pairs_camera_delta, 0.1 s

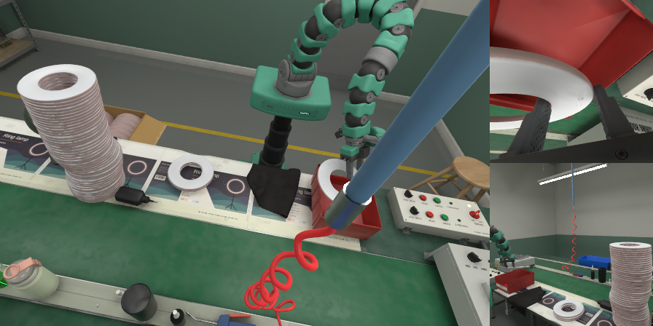R 412 36 921, 18 88 44, 81 -39 45, 49. Camera 860, 11 -65 -75

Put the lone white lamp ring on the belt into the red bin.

position x=+10 y=+1 z=+3 rotation rx=-0.2 ry=-1.2 rz=-0.9 grip=-11
